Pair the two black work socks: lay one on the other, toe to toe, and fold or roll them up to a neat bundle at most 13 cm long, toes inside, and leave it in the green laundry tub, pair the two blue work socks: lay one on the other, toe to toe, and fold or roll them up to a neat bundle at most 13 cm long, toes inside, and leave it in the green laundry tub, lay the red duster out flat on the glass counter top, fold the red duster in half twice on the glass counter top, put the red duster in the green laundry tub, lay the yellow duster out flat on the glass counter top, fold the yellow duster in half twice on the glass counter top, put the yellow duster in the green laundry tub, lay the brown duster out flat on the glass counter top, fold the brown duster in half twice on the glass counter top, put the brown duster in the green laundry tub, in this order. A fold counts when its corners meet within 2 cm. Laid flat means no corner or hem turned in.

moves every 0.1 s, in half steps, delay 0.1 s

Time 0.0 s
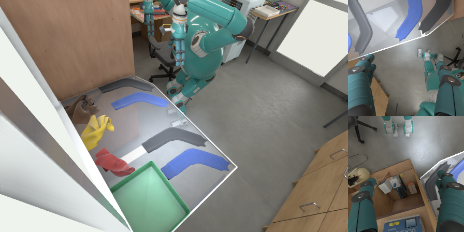C551 R475617511500600499532499405126t500425646i512574647m488574647e456572582 L514607429499600500468500595126t500575645i512426647m488426647e584573437

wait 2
B500503500
B500506500
B500509500
B499511500
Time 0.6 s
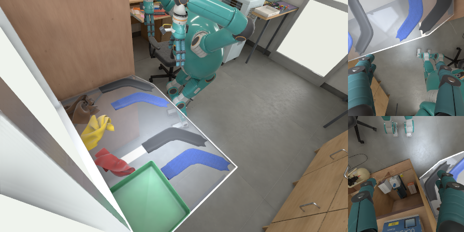C551 R475617509500600499532499405126t500425646i512574647m488574647e457572580 L514607427499600500468500595126t500575645i512426647m488426647e585573435

B499514500
B499516500
B499519500
B499522500
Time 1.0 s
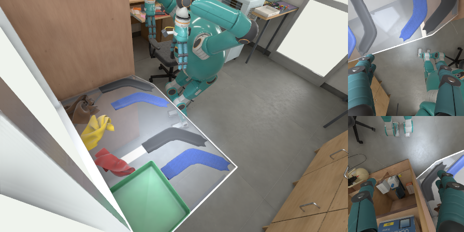C551 R478617503500600499532499405126t500425646i512574647m488574647e459572575 L517607422499600500468500595126t500575645i512426647m488426647e587573430

B499524500
B499526500
B499528501
B499530501
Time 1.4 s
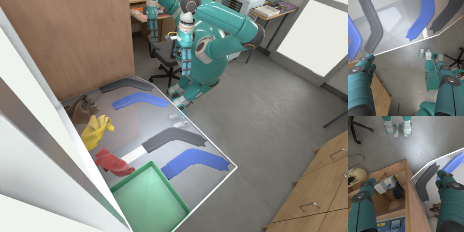C551 R482617492500600499532499405126t500425646i512574647m488574647e463572563 L521607411499600500467500595126t500575645i512426647m488426647e592573418

B499531500
B499533500
B498535500
B498536500
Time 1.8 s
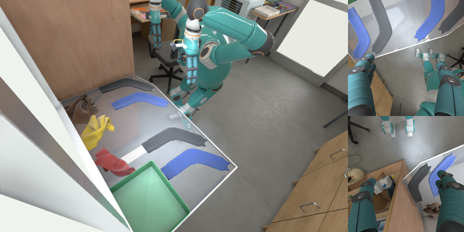C551 R486617480500600499532499405126t500425646i512574647m488574647e467572553 L525607399499600500467500595126t500575645i512426647m488426647e595573408

B499537500
B499538500
B498539500
B498540501
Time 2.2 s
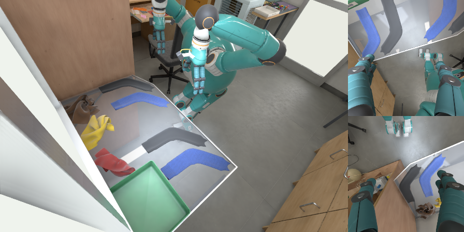C551 R492617465500600499532499405126t500425646i512574647m488574647e473572538 L531607384499600500467500595126t500575645i512426647m488426647e601573393

B498540501
B498540500
B498540500
B499540500
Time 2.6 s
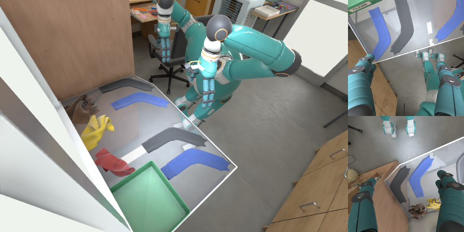C551 R499617449500600499532499405126t500425646i512574647m488574647e479572522 L538607368499600500467500594126t500575645i512426647m488426647e608573377

B499540500
B498539500
B498538501
B499537501
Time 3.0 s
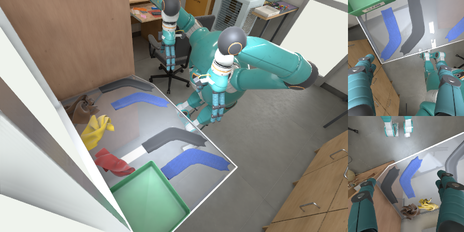C551 R505617433500600499532499405126t500425646i512574647m488574647e485572506 L544607352499600500467500594126t500575645i512426647m488426647e614573361

B499536500
B498535500
B498533500
B499531500
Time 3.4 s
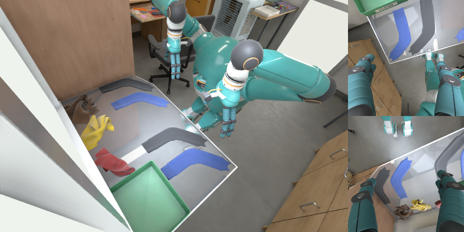C551 R511617418500600499532499405126t500425646i512574647m488574647e491572491 L550607337499600500467500594126t500575645i512426647m488426647e620573347

B499529500
B499528500
B499526500
B499523500
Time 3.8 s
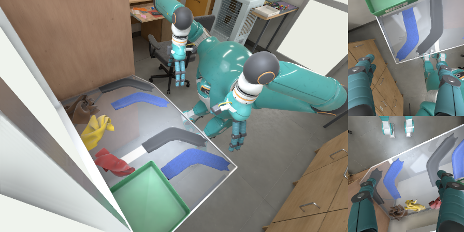C551 R515617407500600499532499405126t500425646i512574647m488574647e496572479 L554607326499600500467500594126t500575645i512426647m488426647e625573335

B499521500
B499518500
B499516501
B500513501
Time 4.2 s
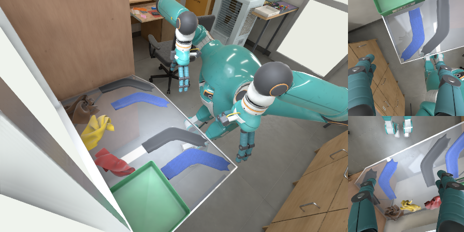C551 R519617398500600499532499405126t500425646i512574647m488574647e500572469 L558607317499600500467500594126t500575645i512426647m488426647e629573325

B500511500
B500508500
B499505500
hold
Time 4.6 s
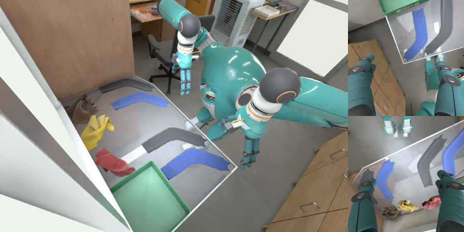C551 R520617394500600499532499405126t500425646i512574647m488574647e501572465 L559607313499600500467499594126t500575645i512426647m488426647e630573321

hold
hold
hold
hold
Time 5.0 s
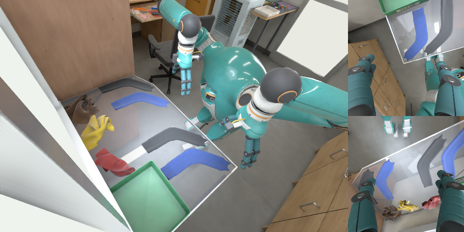C551 R520617394500600499532499405126t500425646i512574647m488574647e501572465 L560607313499600500467500594126t500575645i512426647m488426647e630573321

hold
hold
R466512511501514501500t500502500i500498500m500498500
R432526523501528501500t500511500i500489500m500489500
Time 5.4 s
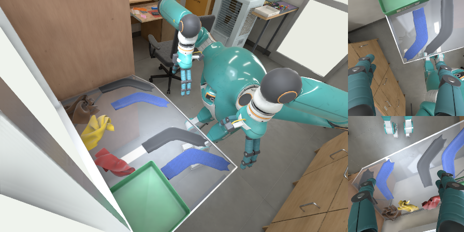C551 R520617394500600499532499405126t500425646i512574647m488574647e501572465 L560607313499600500467500594126t500575645i512426647m488426647e630573321

R415532529500534503500t500512500i500488500m500488500
R417532527500532503500t500510499i500489499m500489499
R419530527501532504500t500507499i500490499m500490499e485514533
R419530527501534504500t500506500i500489500m500489500e487512530
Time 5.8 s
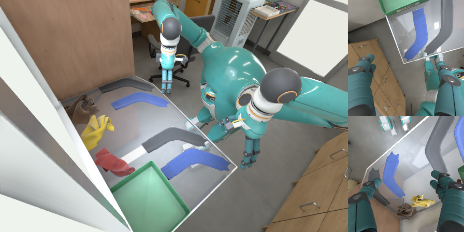C551 R502624400499600500508500400104t500438646i512559647m488559647e496576472 L560607313499600500467500594126t500575645i512426647m488426647e630573321

R418530526500534503500t500506500i500488500m500488500e486516526
R418532526501532501500t500506500i500488500m500488500e485520521
R417530527501532504500t500508500i500488500m500488500e487518518
R419530527501532504500t500508500i500495500m500495500
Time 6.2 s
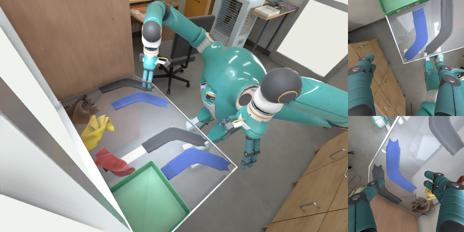C551 R484630406497600502483501402082t500446646i512545646m488545646e493580478 L560607313499600500467500594126t500575645i512426647m488426647e630573321

R419530527501534504500t500509500i500496500m500496500
R419530527501534504500t500509500
R419532527501532504500t500499500i500497500m500497500
R418532526500532503500t500508499i500491499m500491499
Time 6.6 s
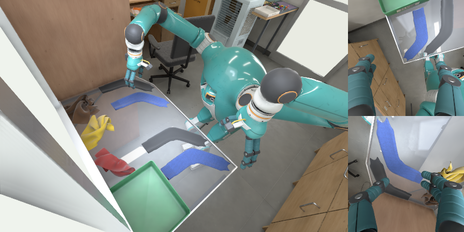C551 R464638413495600504456502410067t500456646i512540647m488540647e490586481 L560607313499600500467500594126t500575645i512426647m488426647e630573321

R419530524500532503500t500502500i500499500m500499500e491518494
R421530526501532504500t500511499i500495499m500495499e494514489
R425530524501532504500t500501500i500504500m500504500
R429536526501532504500
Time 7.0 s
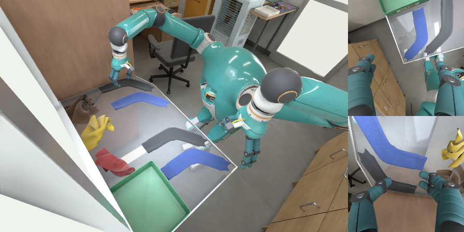C551 R449644418495600506438501422055t500463645i512535646m488535646e488589479 L560607313499600500467500594126t500575645i512426647m488426647e630573321

R438536523500524503500i500504501m500504501
R446538520500512503500
R453540519500508503500
R460542517500508500500
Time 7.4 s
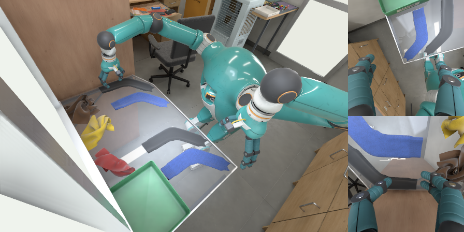C551 R435653423494600507426501433062t500461645i512539647m488539647e486597476 L560607313499600500467500594126t500575645i512426647m488426647e630573321

R462542516500506500500
R463538514499506501500
R477524511
hold
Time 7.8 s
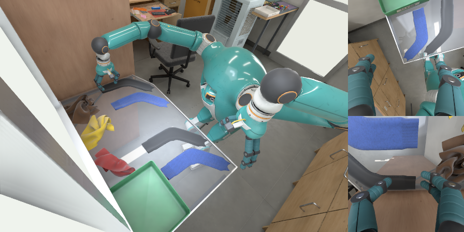C551 R428661426495600506423500436062t500461645i512539647m488539647e484603474 L560607313499600500467500594126t500575645i512426647m488426647e630573321

R500500500501500501500
hold
hold
R493510510t500504500i500496500m500496500
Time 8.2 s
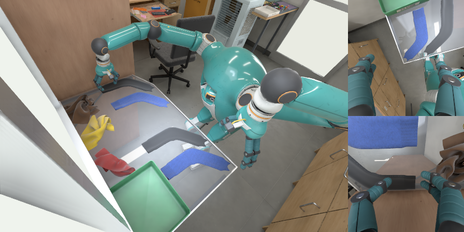C551 R428661426494600507423500436062t500461645i512539647m488539647e484603474 L560607313499600500467500594126t500575645i512426647m488426647e630573321

R485522521499500499500t500512500i500488500m500488500
R480528526497500497500t500512500i500488500m500488500
R480526523t500502500i500498500m500498500
R480526523499500499500t500510498i500492498m500492498
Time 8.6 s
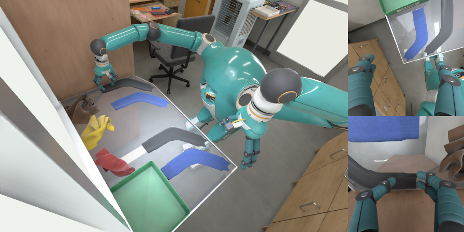C551 R425665430496600506423501436041t500471645i512529647m488529647e484606475 L560607313499600500467500594126t500575645i512426647m488426647e630573321

R482524524499500499500t500503499i500497499m500497499
R485526521499500499500t500511497i500491498m500491498
R485524518497500500500t500499501i500499501m500499501
R489522514t500503500i500497500m500497500
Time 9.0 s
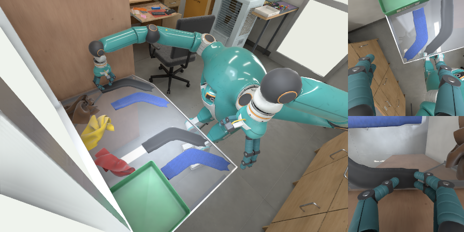C551 R421671435497600504423500436028t500478644i512523646m488523646e483611476 L560607313499600500467500594126t500575645i512426647m488426647e630573321

R492518511t500496502i500502501m500502501
R494516506
R497516503e500502497
R499516501
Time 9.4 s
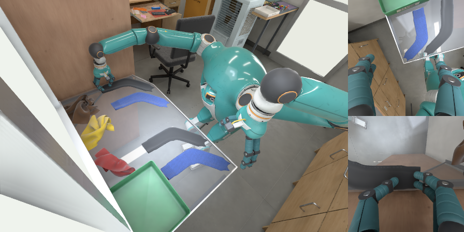C551 R419674437497600504423500436033t500475645i512525646m488525646e482612477 L560607313499600500467500594126t500575645i512426647m488426647e630573321

R499514501
hold
R499502501
hold
hold
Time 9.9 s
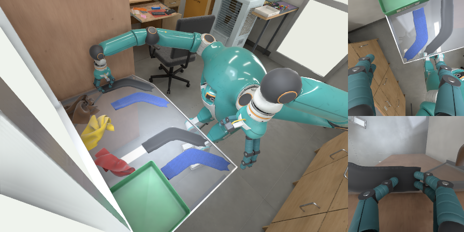C551 R419677437496600504423500436033t500474645i512525646m488525646e482613477 L560607313499600500467500594126t500575645i512426647m488426647e630573321

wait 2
L497502500501500501500
L494506497503498503500e497512489
L492510497504498504500e494520480
L487512496506498503500e491524475
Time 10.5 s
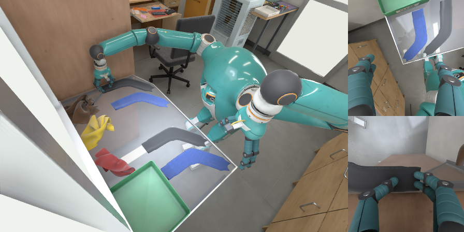C551 R419677437496600504423500436033t500474645i512525646m488525646e482613477 L559608313498600502466498594126t500575645i512426647m488426647e630574320

L483514497507498504500e489528472
L479518499509496506500e487534468
L475520500509496506500e483538463
L469522500510496507500e477544460
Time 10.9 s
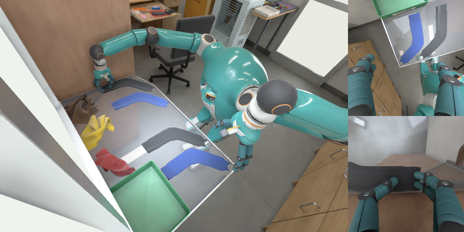C551 R419677437496600504423500436033t500474645i512525646m488525646e482613477 L554612313494599508464490593126t500575645i512426647m488426647e627582312

L463524506511496508500e470548459
L456524510511498508500e462552459
L451522516511498506500e452552461
L445524524513498507500e443554461
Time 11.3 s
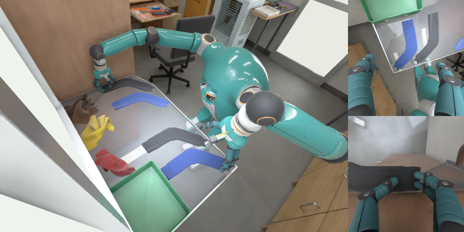C551 R419677437496600504423500436033t500474645i512525646m488525646e482613477 L546616314488598515463482591126t500575645i512426647m488426647e622590305

L439522533513500507500e435556466
L431518544513502507500e421554472
L428518550513500504500
L429510560511500506500
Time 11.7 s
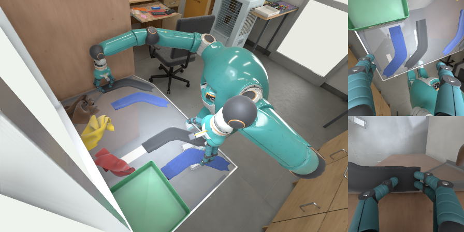C551 R419677437496600504423500436033t500474645i512525646m488525646e482613477 L533621322484596524464472589126t500575645i512426647m488426647e607602298

L428510570511500503500
Ri500501501 L425510578511496500500
L421518585513488493500
L418528594516480484500
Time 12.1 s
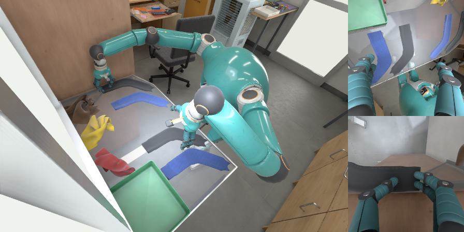C551 R419677437496600504423500436033t500474645i512525647m488525646e482613477 L514624340484593533460464584126t500575645i512426647m488426647e580613298

L420536601514474480500
L424540608510472476500
L432542616506472475500
L442542623501472476500
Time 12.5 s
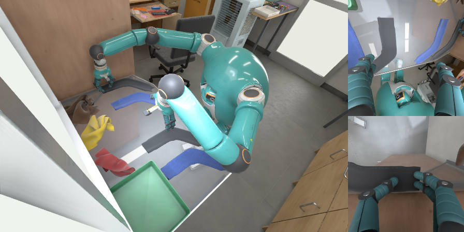C551 R419677437496600504423500436033t500474645i512525647m488525646e482613477 L500631361493592538441466573126t500575645i512426647m488426647e562616305

L452540625497472477500
L462540623493472479500e420494575
L474538620490474482500e430490577
L482538617487474484500e437488581
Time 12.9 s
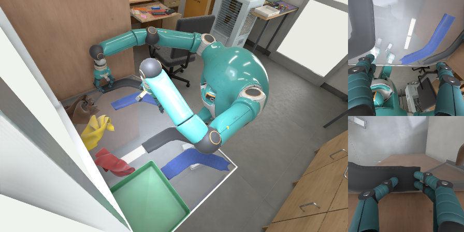C551 R419677437496600504423500436033t500474645i512525647m488525646e482613477 L490640387502594533422480560126t500575645i512426647m488426647e542617320

L488536609486476489500
L495534602484478493500
Ri500501500 L500536593483480494500
L505532583484480496500e469486571
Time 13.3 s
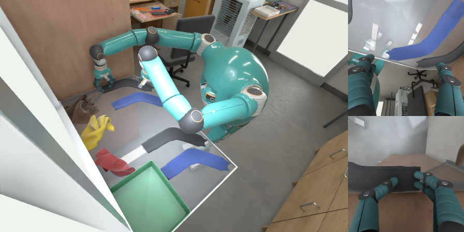C551 R419677437496600504423500436033t500474645i512525647m488525646e482613477 L488648410505597523412494547126t500575645i512426647m488426647e529615338

L506530574484482499500e476484567
L506528562486484500500e483486557
Ri500501500 L507524552490488501500
L509522542490490501500
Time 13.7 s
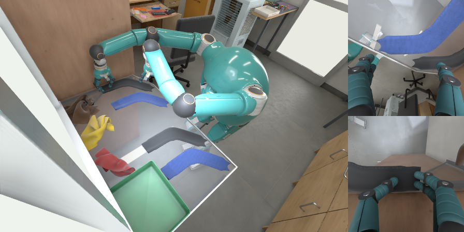C551 R419677437496600504423500436034t500474645i512525647m488525646e482613477 L489655427504599512406500535126t500575645i512426647m488426647e523612355

L507516535492490503500
L504514527494492503500
L504510516496496501500
L501504507
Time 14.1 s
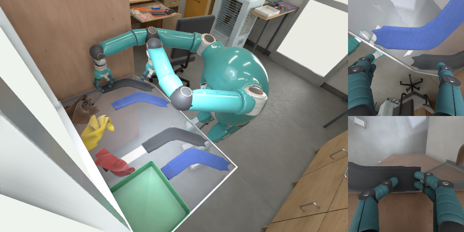C551 R419677437496600504423500436034t500474645i512525646m488525646e482613477 L490658432502600507405500530126t500575645i512426647m488426647e522611361

hold
hold
hold
L496504504t500492500i500508500m500508500
L493508510t500488500i500512500m500512500
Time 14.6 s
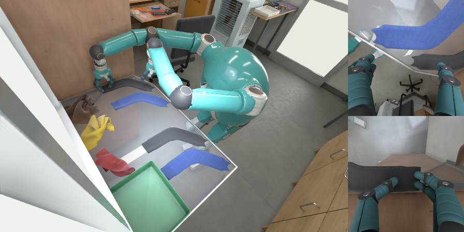C551 R419677437496600504423500436034t500474645i512525646m488525646e482613477 L490658433502600507404500530126t500573646i512428647m488428647e521611362

L490510513t500489500i500511500m500511500
L490510513t500492500i500511500m500511500
Ri500500501 L490512513499500501500t500493500i500511500m500511500
L490512513t500494500i500511500m500511500
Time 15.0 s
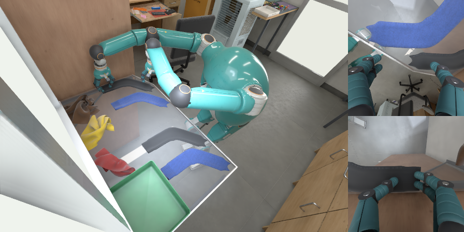C551 R419677437496600504423500436034t500474645i512525646m488525646e482613477 L489660435502600506405500530102t500561646i512442647m488442647e521612365

L490510513t500494500i500511500m500511500
L490510513t500494500i500511500m500511500
L490510513t500493500i500511500m500511500
L490510513t500492500i500511500m500511500
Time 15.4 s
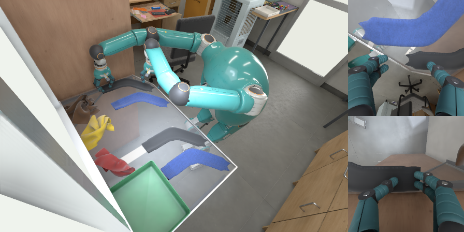C551 R419677437496600504423500436033t500474645i512525647m488525646e482613477 L486663438502600506404500530078t500552646i512457647m488457647e520613369

L492510514497500500500t500491500i500512500m500512500
Ri500501500 L490510513t500491500i500512500m500512500
L490510513t500491500i500511500m500511500
L490512513t500490500i500506500m500506500
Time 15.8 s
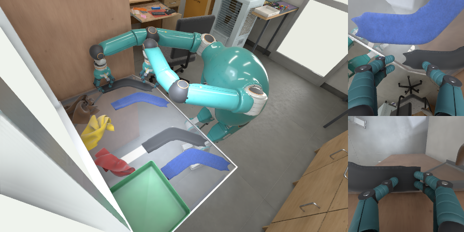C551 R419677437496600504423500436034t500474645i512525647m488525646e482613477 L484665441502600504404500530056t500543646i512469647m488469647e520614373

L490512513t500489500i500504500m500504500
L490510513t500488500
L490510513t500495499i500506499m500506499
L492510514499500501500t500496500i500501500m500501500
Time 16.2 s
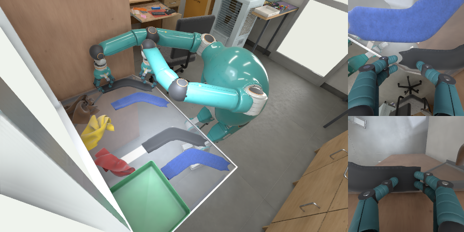C551 R419677437496600504423500436034t500474645i512525647m488525646e482613477 L482667443502600504404500530038t500529646i512475647m488475647e520615376

L490510513t500497500i500499500m500499500
L490510513
L492512511
L493512510
